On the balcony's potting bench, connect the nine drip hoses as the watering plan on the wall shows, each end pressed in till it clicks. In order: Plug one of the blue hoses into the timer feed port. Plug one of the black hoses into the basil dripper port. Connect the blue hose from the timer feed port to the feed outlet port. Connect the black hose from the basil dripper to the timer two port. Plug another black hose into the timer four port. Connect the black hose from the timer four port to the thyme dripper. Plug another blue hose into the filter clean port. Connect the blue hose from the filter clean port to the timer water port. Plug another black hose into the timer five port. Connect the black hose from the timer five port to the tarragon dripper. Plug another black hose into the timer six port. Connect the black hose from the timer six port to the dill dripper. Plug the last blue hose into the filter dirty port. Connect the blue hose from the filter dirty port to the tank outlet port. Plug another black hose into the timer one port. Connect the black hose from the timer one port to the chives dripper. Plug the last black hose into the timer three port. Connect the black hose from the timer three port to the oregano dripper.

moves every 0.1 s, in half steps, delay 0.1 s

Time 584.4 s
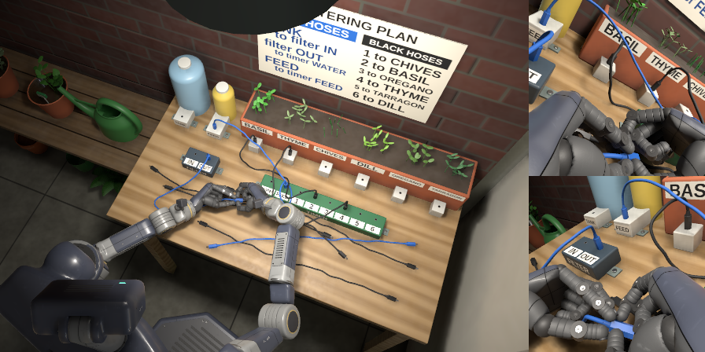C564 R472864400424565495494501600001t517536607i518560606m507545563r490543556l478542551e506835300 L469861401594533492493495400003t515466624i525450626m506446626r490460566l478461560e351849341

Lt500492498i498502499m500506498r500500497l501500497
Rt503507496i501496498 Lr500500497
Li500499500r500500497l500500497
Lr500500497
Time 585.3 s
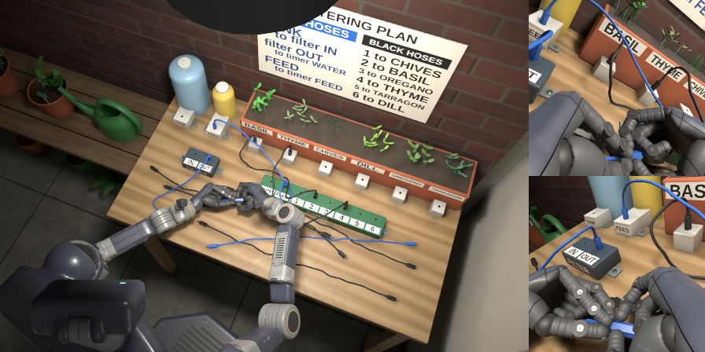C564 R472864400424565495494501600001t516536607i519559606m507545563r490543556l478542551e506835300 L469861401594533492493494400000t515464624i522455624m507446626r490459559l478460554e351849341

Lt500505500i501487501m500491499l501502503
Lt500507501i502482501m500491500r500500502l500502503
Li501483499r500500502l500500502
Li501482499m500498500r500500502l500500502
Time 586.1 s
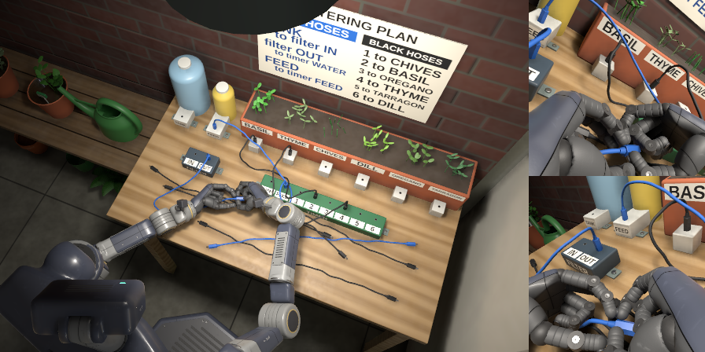C564 R472863401424565495495501600000t518538606i518562607m507545563r490543556l478542551e506834300 L469861400594533491493494400019t515470625i523438622m507436625r491460566l479461560e351850341

Li502486504
Rt501503499 Li502487504
Li502487504
L502502502i502487504
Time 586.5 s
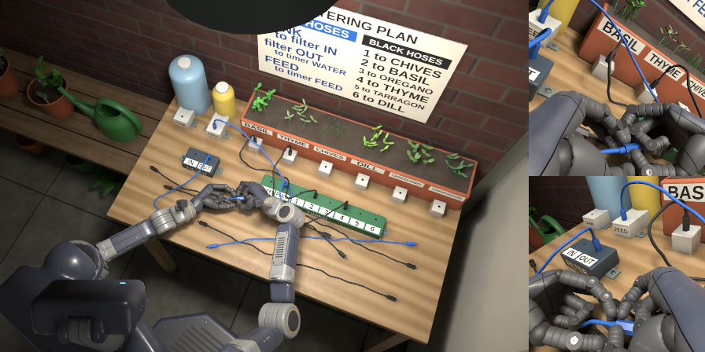C564 R472863401424565496495501600000t519539605i518563607m507545563r490543556l478542551e506834300 L469861400594533491493494400019t515470625i523437623m507436625r491460566l479461560e351850341

Rt500503499 L501504504i502486504
hold
L502504502i503484504
hold
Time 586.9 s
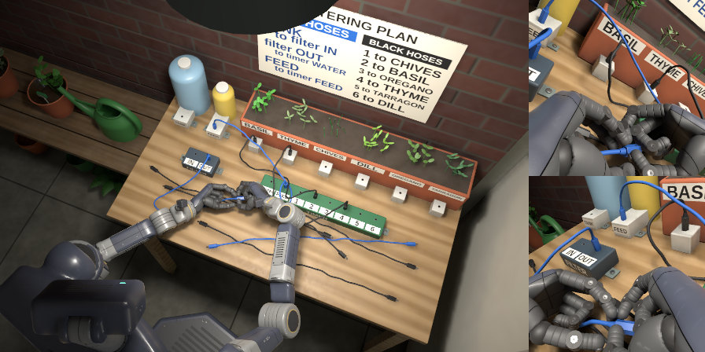C564 R473863401424565496495501600000t519539605i518563607m507545563r490543556l478542551e506834300 L469861401594533491493495400018t515470625i523439625m507436625r491460566l479461560e351849341

Li503483503
R491498493 Lt500495500i502496502m500504500
Rt500502499 Lt500494500i500503501m500505500
Li500504501m500505500
Rt500503498 Lt500495500i500504501m500505500
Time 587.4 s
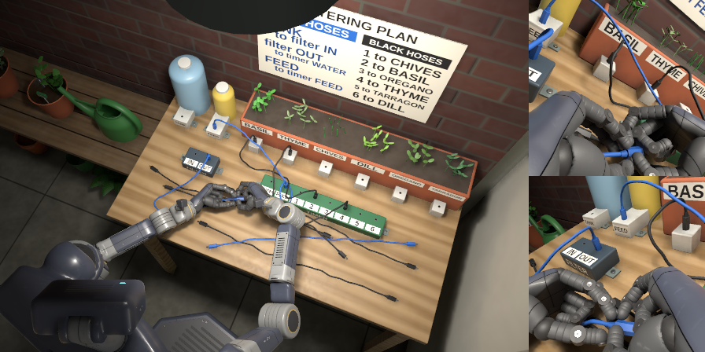C564 R472864401424565495495501600000t519538606i518561607m507545563r490543556l478542551e506835300 L469861401594533492493495400007t515465625i523446625m507441625r491460566l479461560e351849341

Ri501493497 Lt500495500i500503501m500505500
Ri501494497 Lt500495500i500504500m500505500
Lt500494500i501504500m500506500
Lt501496499i500501500m500502499
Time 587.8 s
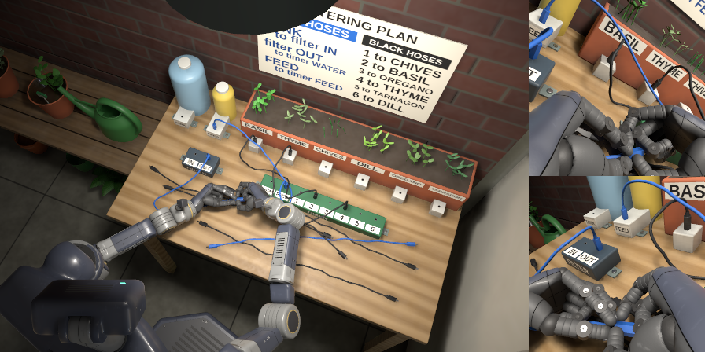C564 R472863401424565495494501600000t518537606i518561607m507545563r490543556l478542551e506835300 L469862401594533492493494400000t514462625i523451625m507445626r491460566l479461560e351850341

Lt501491497i499503499m499505498r499500498l500500498
Rt501505497i501496498 Lt501489497i499503499m499506497r500500497
Ri501496499 Ll501500497
Rt500497501i500501502m500499511r500498510l501497508 Lr500500497
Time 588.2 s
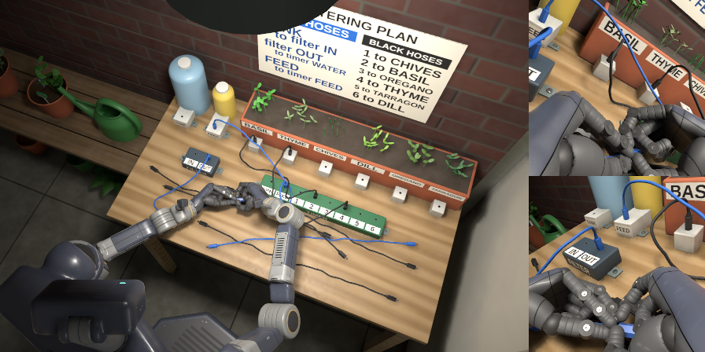C564 R472863400424565495494501600000t518539605i518559606m507545563r490543556l478542551e506835300 L469862401594533492493494400000t514461625i523454624m506446626r490460564l479461558e351850341

Rt500499500i500499500m500499510r500498508l501497507 Lt502491497
Rt499501501i499502501m500500509r500499508l501498507 Lt501496498i500497501m500502498r500500499
Rt500503501 Lt501504499i502489502m500495499r500500502l500500502
Rt500503501l500500501 Lt501508499i501487500m500491499r500499503
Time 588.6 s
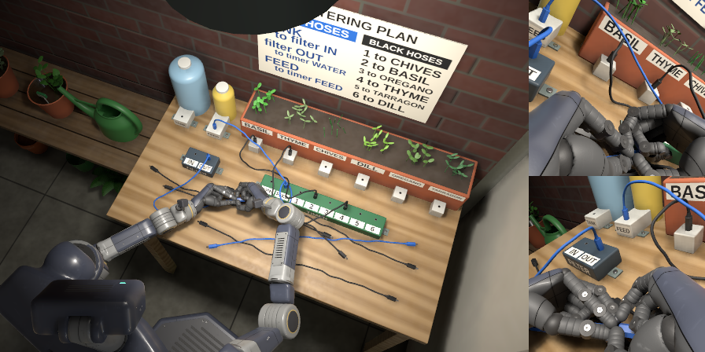C564 R472863400424565495494501600000t517539606i518561608m507544574r490541566l479539559e506835300 L469862401594534492493494400000t514462625i523452625m506444625r490460563l479461557e351850341

Rt500503500 Lt501509500i502485501m500491500r500499503
Rt500503500 Lt501509500i501482499m500495500r500500502l500500502
Rt500499500 Lt500504500i501482500
Rt500500499i501495498m500500499r500500499l500500499 Lt500501500i500483501
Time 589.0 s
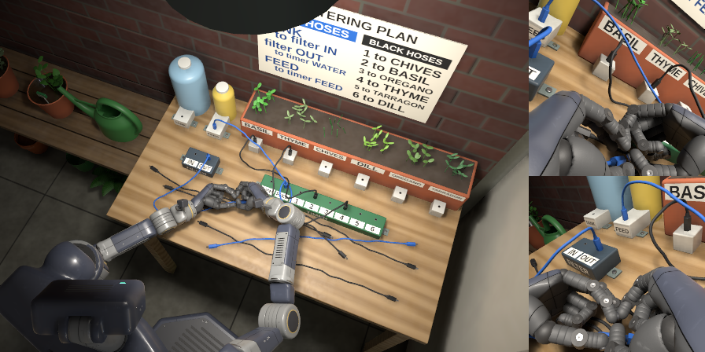C564 R472863401424565495494501600000t518542606i517564609m507544574r490541566l479539559e506835300 L469862401594533491493494400016t515471624i523444623m506436625r490460566l479461559e351850341

Rt501503497i502491496m500500497r500500497l501500497 Lt500499500i501484502
Rt501505497i502490496 Li501485504
Ri502490496m500500497r500500497l501501497 Li502484504
Rt500501499m500500497r500500497l501501497 Li502484505
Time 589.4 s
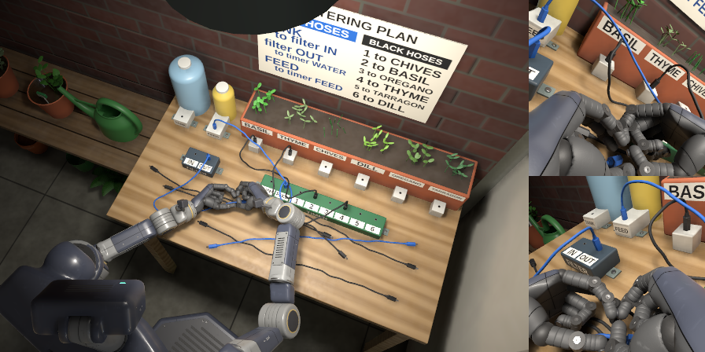C564 R472863401424565495495501600000t519545603i518563608m507544571r490540563l479539556e506834300 L470861400594533491493495400018t515471624i523439622m506436625r490460566l479461560e351850341

Rm500500497 Li502484505
Rt499498504i501495500m499500504r500500504l500499504 Li502483505
Rt499498504 Li503482505
Ri501494500m500500505r500500504
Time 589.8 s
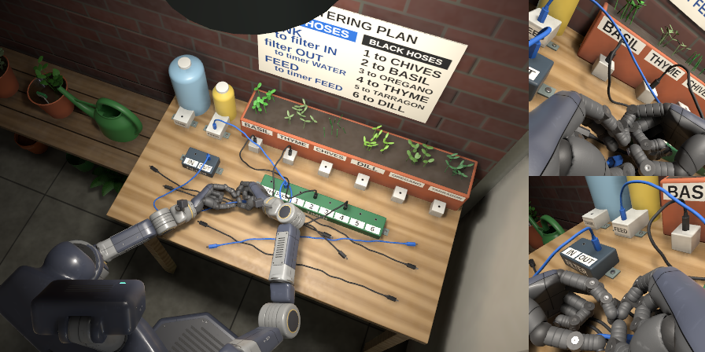C564 R472863401424565496495501600000t518544605i518564609m506544571r490540564l479539557e506834300 L469861400594533491493495400018t515470624i523439624m506436625r490460566l479461560e351850341

Li503482504
Ri501492498 L502500502i503481503
L504498503
hold
L504498501i503480503
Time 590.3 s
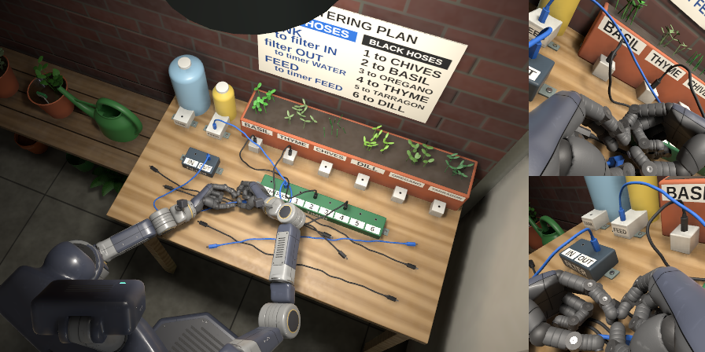C564 R473863401424565496495501600000t518543607i517564610m506544574r490540566l479539559e506834300 L469861401594533491493495400018t515470624i523438625m506436625r490460566l479461560e351850341

Ri501494498 Li504480503
Rt500502498i501494497m500500499
R498498498500500500500t501504497i502491496m500500497r500500497l500501498 L500498498i504479502
Rt501506496i502489495l501500497
Rm500500497r500500497l501500497
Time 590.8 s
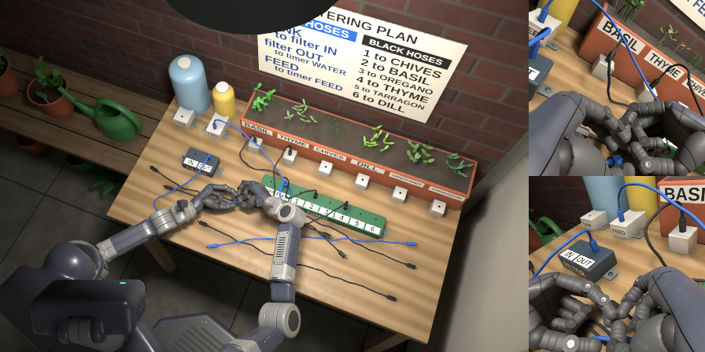C564 R473863402424565497496501600000t518546605i517564609m507544572r490540564l479539558e506834300 L469861400594533491493494400020t515470624i524434626m506436625r490460566l479461560e351850341

Rm500500497r500500497l501501497
Rm500500497r500500497l501500497 Li502484501
R500490488500498498500t500499500i501492497r500500498l500500499 L491496503t500504500i501479500m500495500
R505470483501498494500t500492503i501497498m500500502r500500502l501500502 L481488503i501478500
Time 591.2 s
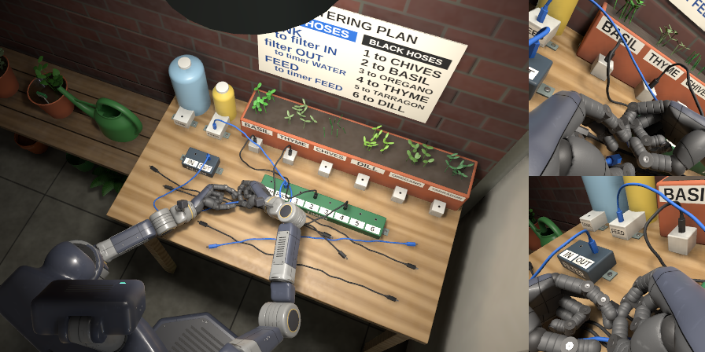C564 R473863402424565496496501600000t518549603i518562608m507544569r490540561l479539555e506834300 L469861400594533491492494400021t515471624i524434626m506436625r490460566l479461560e351850340

R507456481502500486500t499484504i500502499r500501504l500500504 L473480504
R510460485502504474500t499483503i499506501r500500504l500499503 L470472499i499509500m500499500
R509466491501504468500m500500502l500500502 L461466504i498517500
R509468493499502465500t500494500m500500502r500500502l500500502 L454462511i498516499
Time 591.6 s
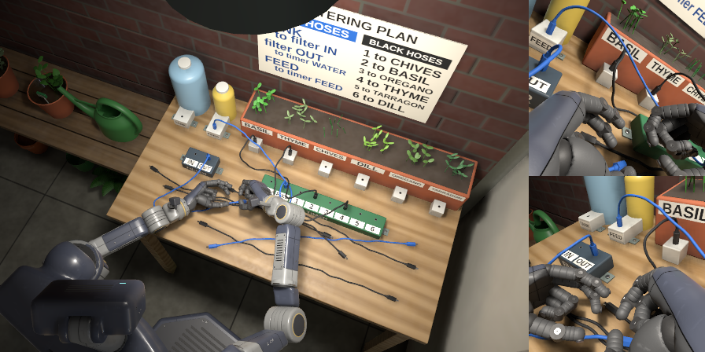C564 R476855399434575498497500600006t517533607i518563607m507544571r490540565l479539558e510833297 L463856401594533492493494400034t515474624i525420626m506431625r490460566l479461560e346846342

R509468493500502464500i500501500m500500502 L451460515i499508499
R507468493501502464500m500500502 L451460515
R505472491501502468500 L458464512
R505478493500502474500e515474508 L469472507
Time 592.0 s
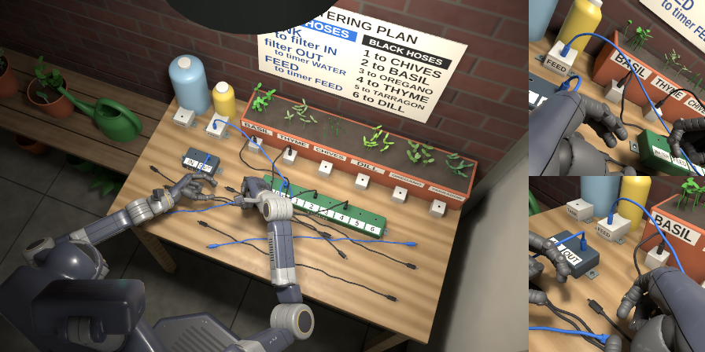C564 R478849398457590499499500600010t517529606i518565608m507544573r490541566l479539560e514828298 L453848404594533492493494400028t515475624i524431625m506431625r490460566l479461560e335836346

R503486494500500484500e511480506 L481482503
R503492496501500494500 L494492501
hold
hold
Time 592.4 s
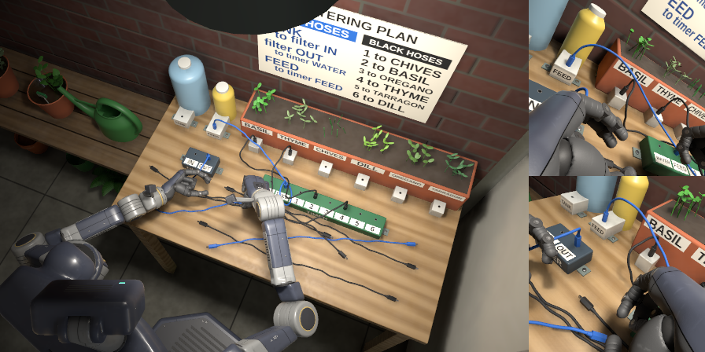C564 R479847397466594500500500600010t517529606i518565608m507544574r490541566l479539560e517824299 L449845406594533492493494400028t515475624i524431625m506431625r490460566l479461560e330830347

hold
hold
hold
hold
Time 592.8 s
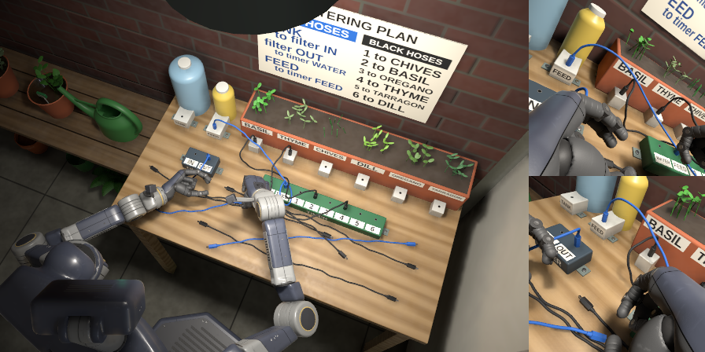C564 R479847397466594500500500600010t517529606i518565608m507544574r490541566l479539560e517824299 L449845405594533492493494400028t515475624i524431625m506431625r490460566l479461560e330830347

hold
hold
hold
hold
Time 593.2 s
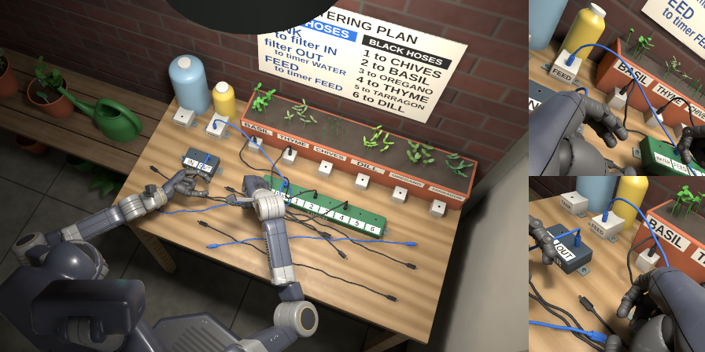C564 R479847397466594500500500600010t517529606i518565608m507544574r490541566l479539560e517824299 L449845405594533492493494400028t515475624i524431625m506431625r490460566l479461560e330830347

hold
hold
hold
hold
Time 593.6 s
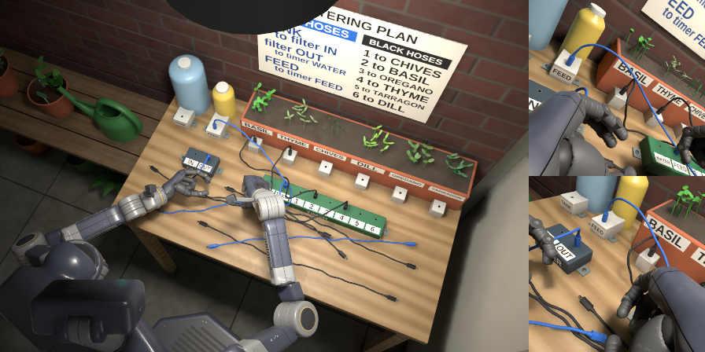C564 R479847397466594500500500600010t517529606i518565608m507544574r490541566l479539560e517824299 L449845405594533492493494400028t515475624i524431625m506431625r490460566l479461560e330830347

hold
hold
R498504498500498498500
R497528506501490494500
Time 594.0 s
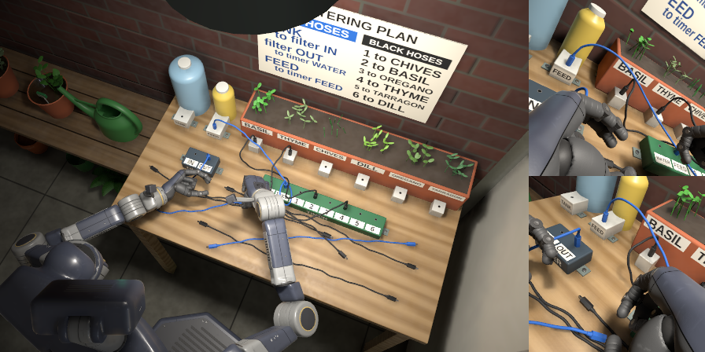C564 R479847397466594500500500600010t517529606i518565608m507544574r490541566l479539560e517824299 L449845405594533492493494400028t515475624i524431625m506431625r490460566l479461560e330830347

R496554514502482488500
R493568519502478484500
R493572519503476482500
R495566517502478484500
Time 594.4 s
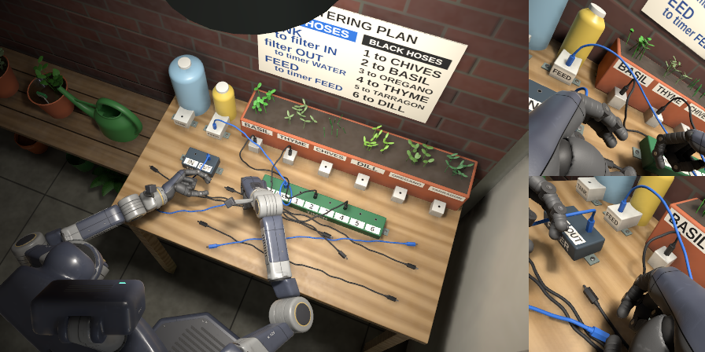C564 R478859401475597497486500599010t517529606i518565608m507544574r490541566l479539560e513825302 L449845405594533492493494400028t515475624i524431625m506431625r490460566l479461560e330830347

R496554514502484488500
R497538506501492492500
R500524498
R501516496502500500500
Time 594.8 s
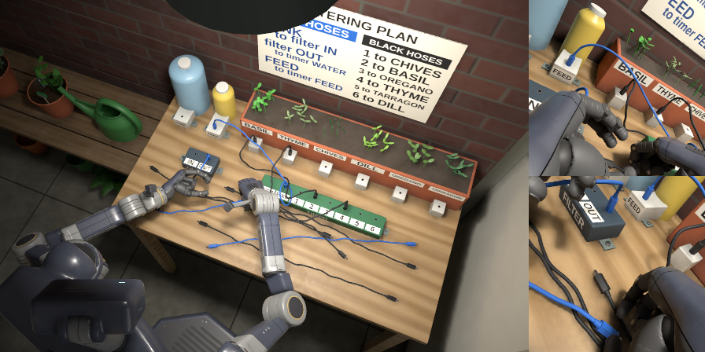C564 R478871404484599495475501597010t517529606i518565608m507544574r490541566l479539560e509826305 L449845406594533492493494400028t515475624i524431625m506431625r490460566l479461560e330830347

R501516496
R500516498e500500500
R500520498
R501520496
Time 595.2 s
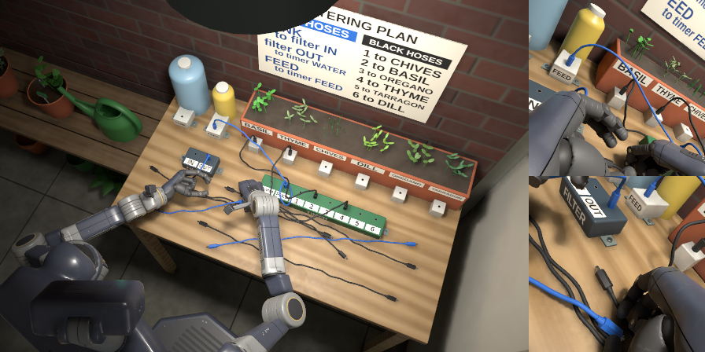C564 R478873404484599497475499597010t517529606i518565608m507544574r490541566l479539559e509827304 L449845405594533492493495400028t515475624i524431625m506431625r490460566l479461560e330830347

L500500500
hold
hold
Rt500504500i500496500
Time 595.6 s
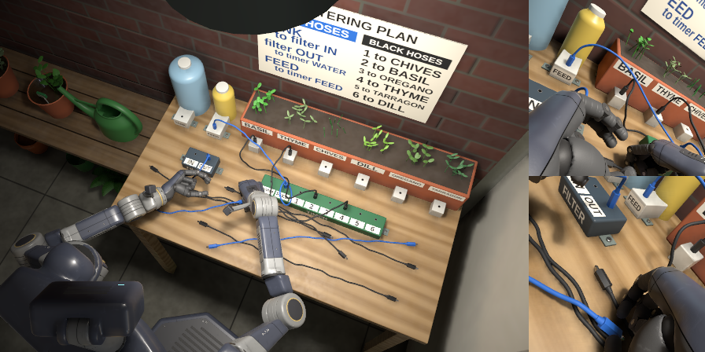C564 R478873404485599499476498597010t517529606i518565608m507544574r490541566l479538559e509827304 L449845405594533492493495400028t515475624i524431625m506431625r490460566l479461560e330830348

Rt500505500i500495500
Ri501495500
Ri501495500
Rt500501500i501495500
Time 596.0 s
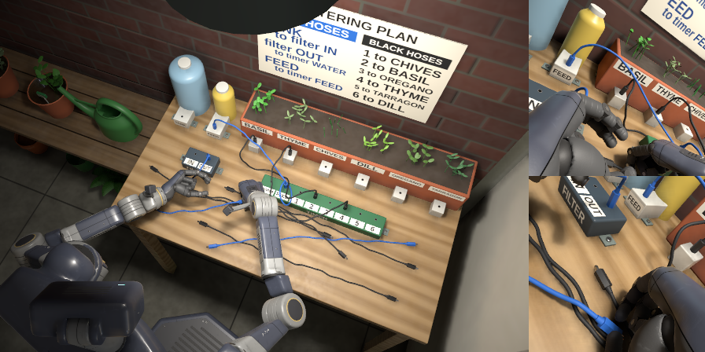C564 R478873404485599499476498597003t518534607i518560608m507544574r490541566l479538559e509827304 L449845405594533492493494400028t515475624i524431625m506431625r490460566l479461560e330830348

Rt500501500i500495500
Rt500502500i500495500
Rt500499500i500495500
Rt500501498i500498498r500500499l500501500
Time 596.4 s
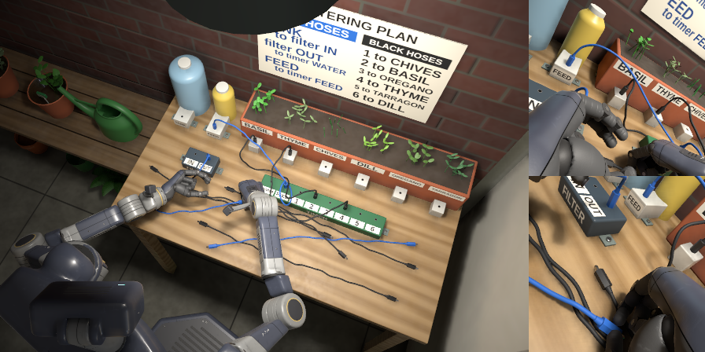C564 R478873404485599499476498597000t517534607i519555608m507544574r490541566l479538559e509827304 L449845405594533492493495400028t515475624i524431625m506431625r490460566l479461560e330830348

Rt501504497i501498497m500500497r500500497l500501498
Rl500500497
Rt500504499i500497499m500500497r500500497l500500497
Rm500500497r500500497
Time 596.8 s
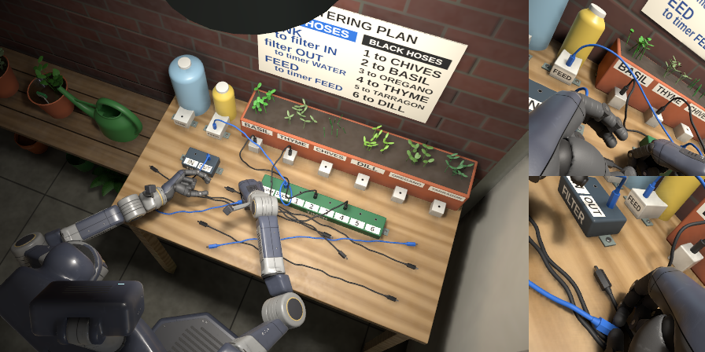C564 R478873405485599498475498597000t518536605i519553606m507544571r490540563l479539556e509827304 L449845405594533492493494400028t515475624i524431625m506431625r490460566l479461560e330830348

Rm500500497l500501498
Rm500500497r500500497l500501498
Ri500498500m500500497
R500514490t500502500m500500497r500501497l500501498
